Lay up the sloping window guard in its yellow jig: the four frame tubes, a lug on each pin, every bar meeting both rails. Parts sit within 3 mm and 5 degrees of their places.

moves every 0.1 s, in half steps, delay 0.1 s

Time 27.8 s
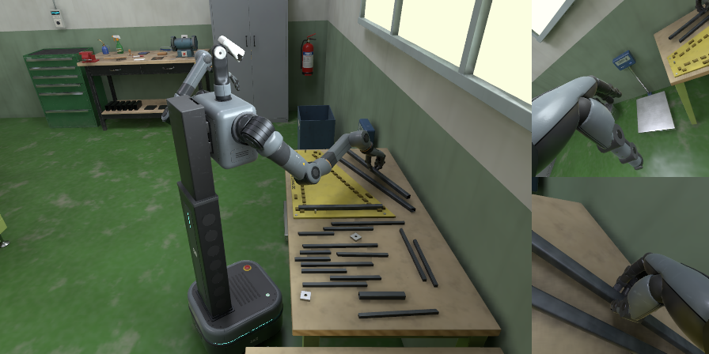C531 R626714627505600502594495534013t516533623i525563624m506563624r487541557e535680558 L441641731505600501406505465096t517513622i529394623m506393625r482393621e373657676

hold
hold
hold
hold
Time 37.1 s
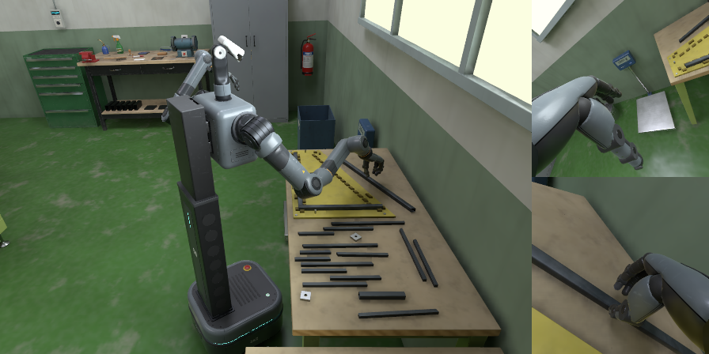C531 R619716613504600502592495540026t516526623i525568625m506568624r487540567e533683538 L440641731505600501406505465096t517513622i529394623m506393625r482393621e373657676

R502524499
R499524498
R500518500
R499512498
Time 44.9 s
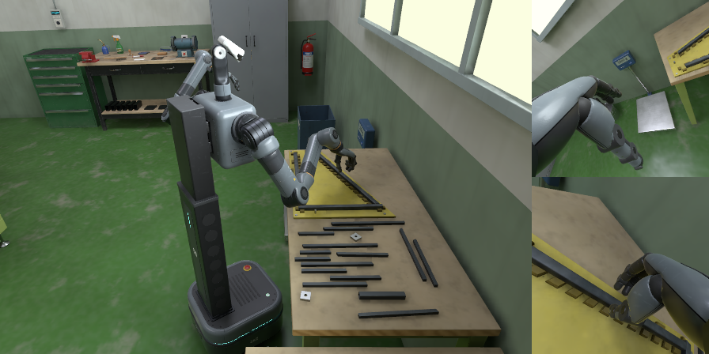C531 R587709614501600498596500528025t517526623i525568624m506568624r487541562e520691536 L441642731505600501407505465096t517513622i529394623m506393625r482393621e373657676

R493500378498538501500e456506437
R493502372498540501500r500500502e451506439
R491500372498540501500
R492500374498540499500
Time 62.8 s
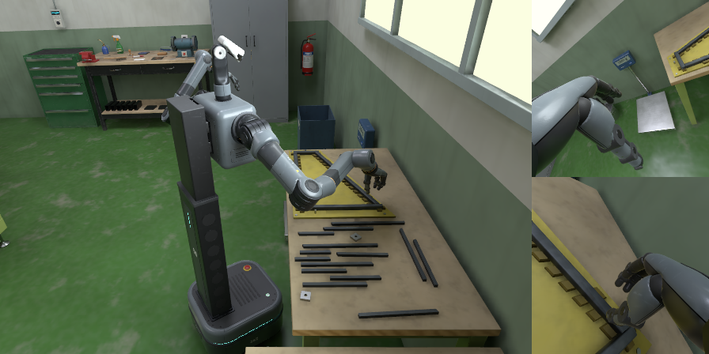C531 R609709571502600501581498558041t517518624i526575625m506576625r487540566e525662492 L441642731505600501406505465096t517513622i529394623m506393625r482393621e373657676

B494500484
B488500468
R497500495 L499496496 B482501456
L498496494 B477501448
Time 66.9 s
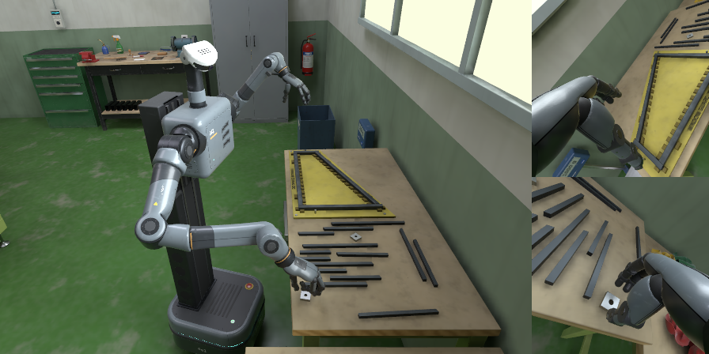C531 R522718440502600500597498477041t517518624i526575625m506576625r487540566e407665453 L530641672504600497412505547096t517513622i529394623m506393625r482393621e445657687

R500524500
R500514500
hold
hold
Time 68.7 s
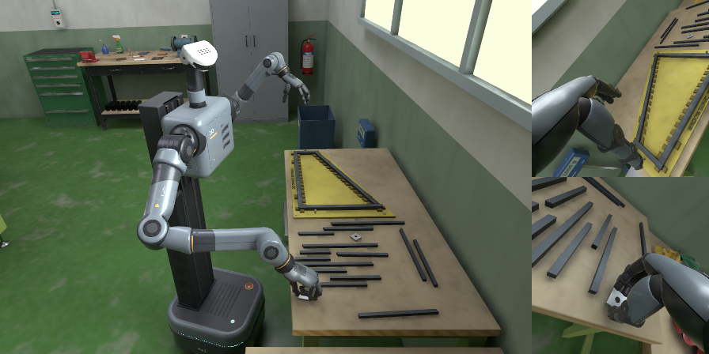C531 R521723441502600500597498477027t517522624i525566624m506566625r487540562e408667455 L530641673504600497412505547096t517513622i529394623m506393625r482393621e445657687

R502480499
R500466500i500494499r500501497
R500462500
R500468500
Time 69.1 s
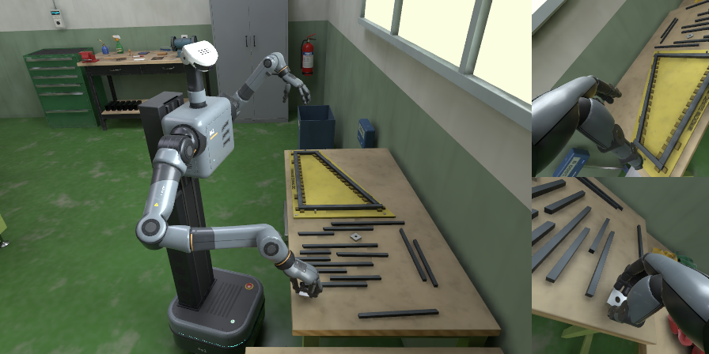C531 R521717440502600499597498477027t517522624i525567624m506566625r487541558e407665453 L530641672504600497412505547096t517513622i529394623m506393625r482393621e445657687

R500480500r500501499
hold
hold
Rr500501499
R501498502
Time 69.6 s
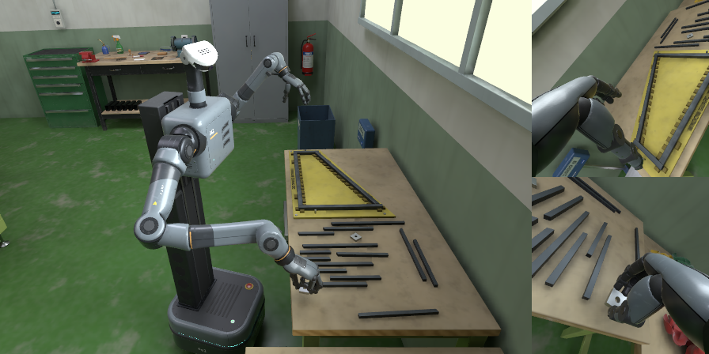C531 R521715440502600500597498477027t517522624i525567625m506566625r487542557e407664453 L530641672504600497412505547096t517513622i529394623m506393625r482393621e445657687

R502490506
R504482515
R509476541500498500500
R514472569500496500500
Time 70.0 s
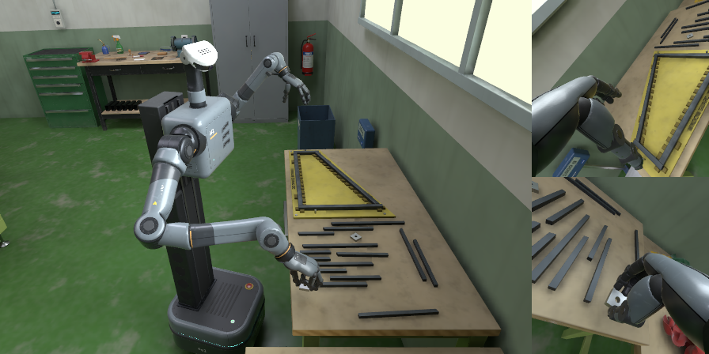C531 R522712443502600499597498477027t517522624i525567625m506566625r486543557e407664453 L530641672504600497412505547096t517513622i529394623m506393625r482393621e445657687

R519478596501494502500
R524488614501492502500
R527494625500492500500
R527498627500492500500
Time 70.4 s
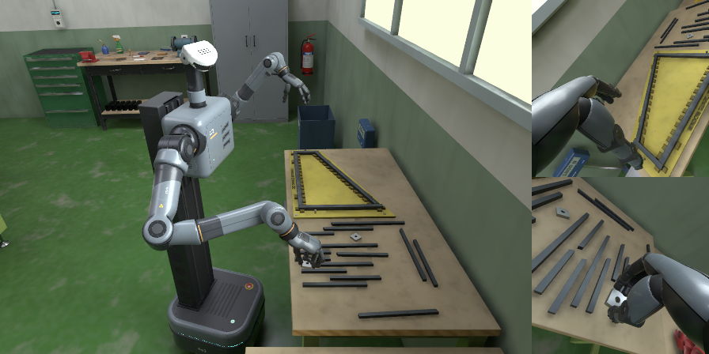C531 R527709468502600499598498482027t517522624i525567625m506566625r486543557e414670456 L530641672504600497412505547096t517513622i529394623m506393625r482393621e445657687

R527500627500492500500
R527498627500492500500
R525498628502492499500
R525500628502492499500
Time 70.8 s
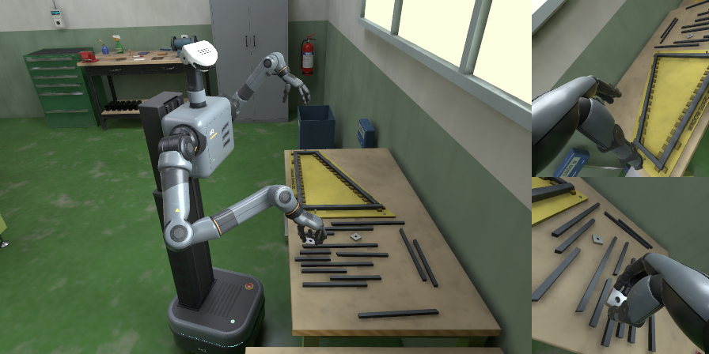C531 R533709496502600500599498488027t517522624i525567625m506566625r486543557e427678463 L530641672504600497412505547096t517513622i529394623m506393625r482393621e445657687

R527500625500492500500e569524544
R526498623500492500500e572520547
R527498625502492499500e571518556
R525500626502494499500e570516560
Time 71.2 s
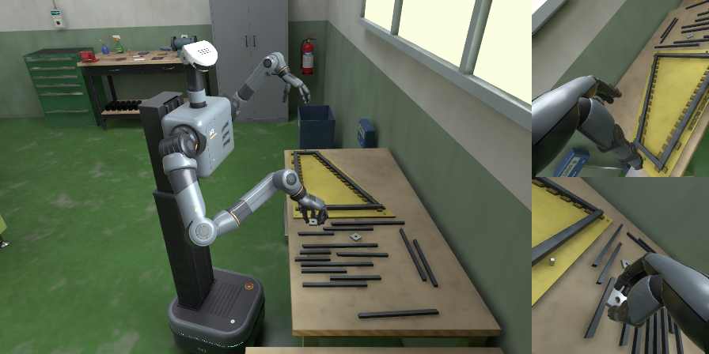C531 R538709520501600500600499493027t517522624i525567625m506566625r486543557e438682471 L530642672504600497412505547096t517513622i529394623m506393625r482393621e445657687

R523502618500494500500e564510562
R522508606500494500500e555506560
R517512580501494498500
R509516549
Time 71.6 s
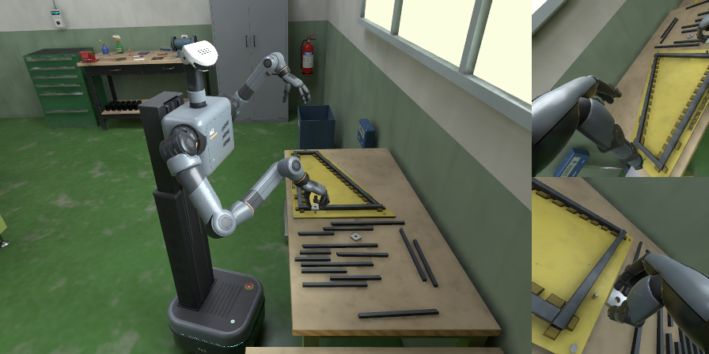C531 R544710546501600500600499498027t517522624i525567625m506566625r486543557e454685487 L531642673504600497412505547096t517513622i529394623m506393625r482393621e445657687

R504514522500498500500
R502510508
R500506500
R500502500
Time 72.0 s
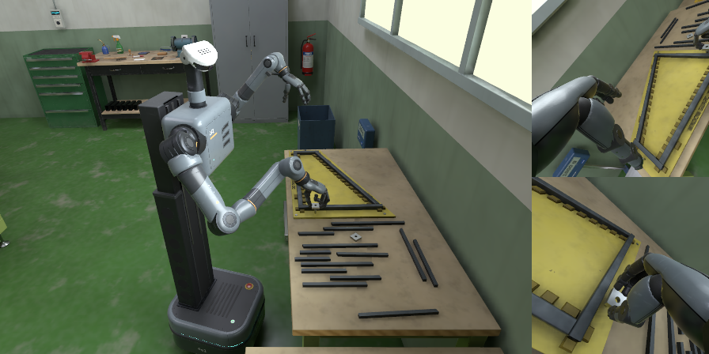C531 R544713549501600500600499499027t517522624i525567625m506566625r486543557e455685489 L530641672504600497412505547096t517513622i529394623m506393625r482393621e445657687

hold
hold
R499508498
R499518498
R500520500
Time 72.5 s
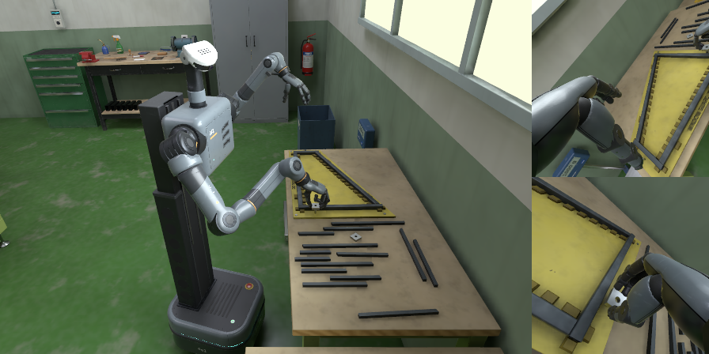C531 R544714549501600500600499499027t517522624i525567625m506566625r486543557e454685489 L530641672504600497412505547096t517513622i529394623m506393625r482393621e445657687

R500514500
R500508500
R500502500
hold
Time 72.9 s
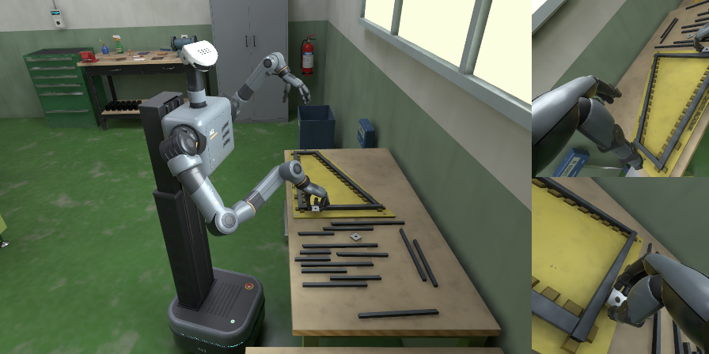C531 R544717549501600500600499499027t517522624i525567625m506566625r486543557e454686489 L531641672504600497412505547096t517513622i529394623m506393625r482393621e445657687

hold
R500504500
R500510500
R500514500
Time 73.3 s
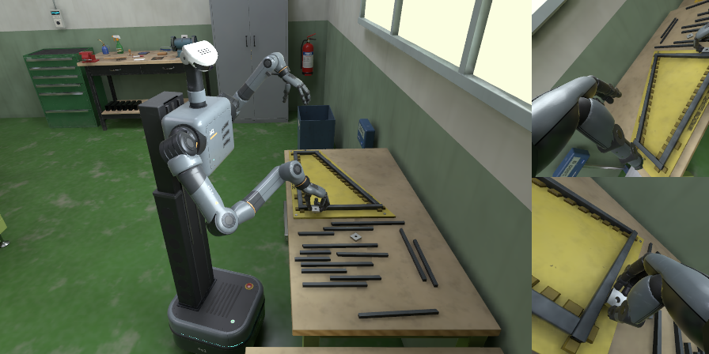C531 R544718549501600500600499499027t517522624i525567625m506566625r486543557e454686489 L530641672504600497412505547096t517513622i529394623m506393625r482393621e445657687

R500512500
R498510501
R498506501t500512498m500493497
R500502500
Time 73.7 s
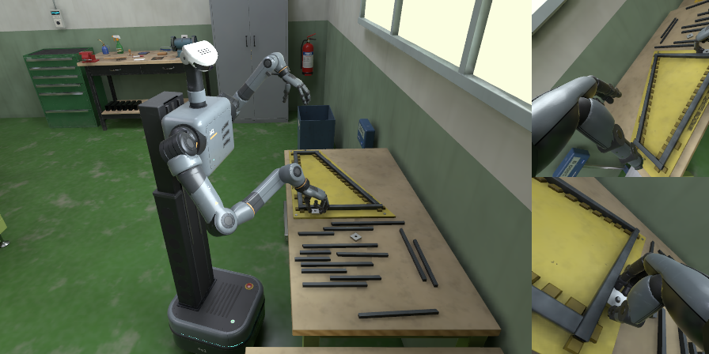C531 R544720549501600500600499499027t517522624i525567625m506566625r486543557e453686489 L530641672504600497412505547096t517513622i529394623m506393625r482393621e445657687

hold
hold
hold
R500500500 Lr501508501
Lr503537497
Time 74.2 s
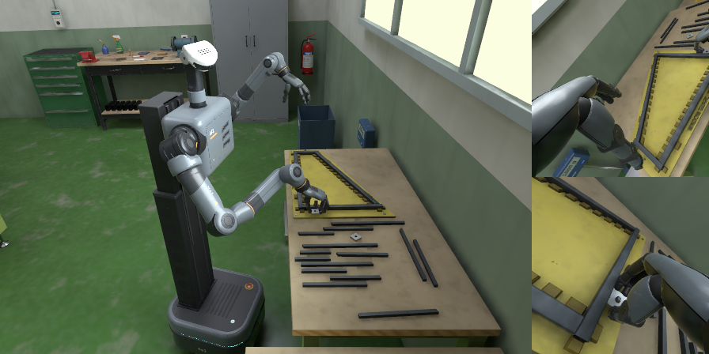C531 R544720549501600500600499499027t516522624i525566624m506565625r486543557e453686489 L530641672504600497412505547096t517513622i529394623m506393625r482395621e445657687

Lr505562472
Lr504553453
Lr501525453
hold
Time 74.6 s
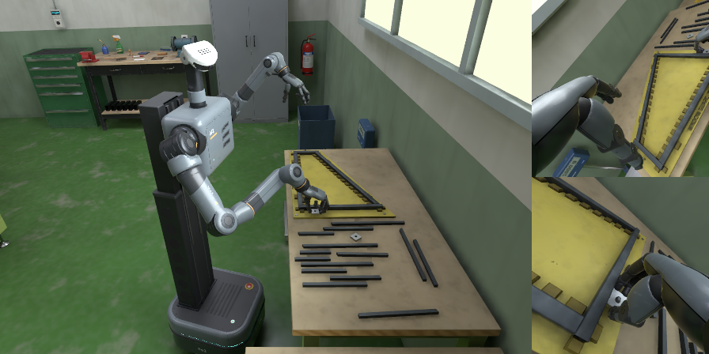C531 R544720549502600500600498499027t516522624i525566624m506565625r486543557e453686489 L530641672504600497412505547096t517513622i529394623m506393625r487459584e445657687

hold
Lr500500497
R500502500t501507499i500497499m500497499 L501502496t500495501i499505501m500506500
Rt501500500i500499500m500499500 L502506491t500489502i499511501m500511500
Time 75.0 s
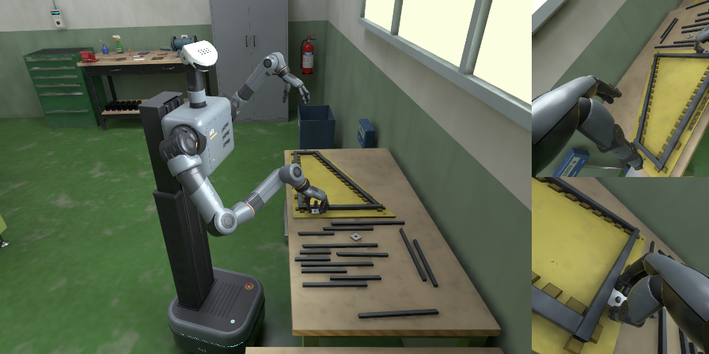C531 R544720549502600500600498499028t516522624i525566624m506566625r486543557e453686489 L531642672504600497412505547096t517512622i529396624m506395625r487460567e445657687

Rt500499500i500501500m500501500 L507512473500502500500t500486502i499512501m500512500
R500498500t500499500i500502500m500502500 L515518446500506500500t500489501i499512500m500512500
R500492500t500498500i500503500m500502500 L524526417500508500500i499511500m500512500
R500482500t500497500i500503500m500503500 L532534394502510499500i499511500m500512500
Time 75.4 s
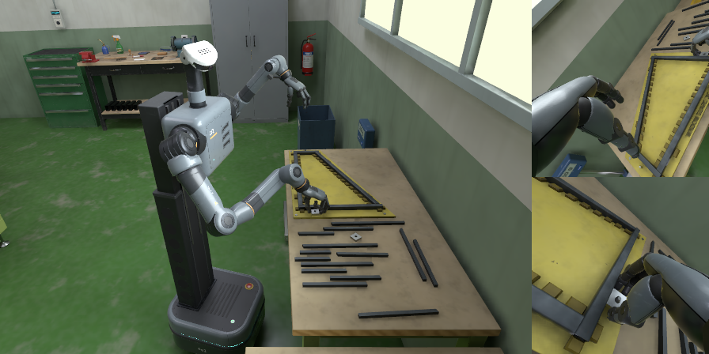C531 R544720549501600500600499499032t517520624i525568624m506568625r486543557e453686489 L534646661504600497414505551069t517497625i527412625m506411625r487460567e446658687

R499470496t500496500i501508500m500508500r500499504 L535540381502512499500t500496498i499511500m500512500
R497454490t500498500i501509500r500499505 L536544377500512500500t500492499i499510500m500510500
R493440473500500500500t500500499i500505500r500499505 L535548375500510500500t500490500i500505500m500505500
R485430444i500501500r500499505e491484459 L535554373500510500500t500488500i500503500m500503500e549462512
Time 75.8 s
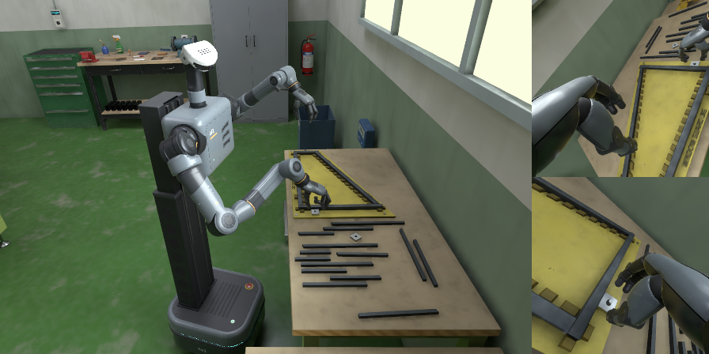C531 R544712548502600500600498499042t516517624i526576625m506575625r487542561e454686489 L541654638503600498418504557051t517491624i526424625m506423625r487460567e452655688

R474424418500502500500t500501500i500499500r500499505e478482442 L534558371499512498500t500496500i500504499m500503499r500500499e560452509
R466420395i500499500 L534560371499512498500t501486498i499509498m500509498r500500497
R461428390500502500500 L534560377499512498500t500498500i500499500m500501500r500499500
R461440401500504500500 L530556395498510499500t500492499i500501500m500502500r500499500
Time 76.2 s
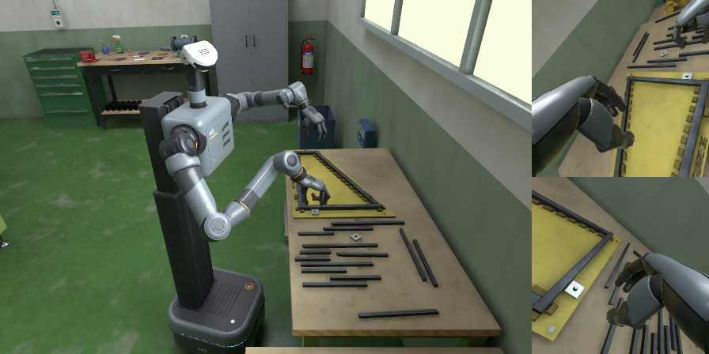C531 R538695529503600500600497498041t517518624i526576625m506576625r487541566e449682477 L548667611502600499423502564032t518479623i526430624m506429623r487460565e466644690

R464450410 L529552406498508499500t499503501i500495501m500496501r500500502e581460479
R463460415 L528550410498508499500e583524462
R459470416498502501500 L532550409498508499500e581574446
R456478412498504501500 L531554399498510499500e579588430
